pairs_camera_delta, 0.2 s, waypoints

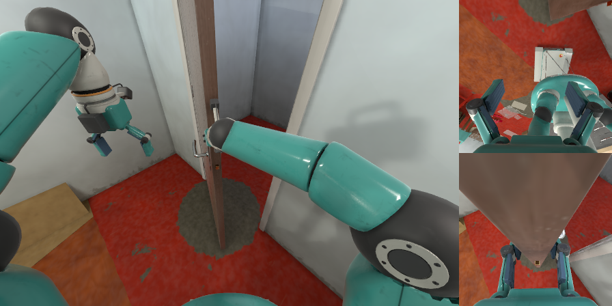R -58 -58 560, -21 -8 97, 97 -17 20, 40. L -254 2 387, 0 76 65, 100 0 0, 96. Camera 1452, 0 -76 -65

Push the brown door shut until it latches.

R: position x=+18 y=-3 z=+4 rotation rx=+0.0 ry=-1.1 rz=-1.0 grip=-10 | L: position x=+0 y=+0 z=+0
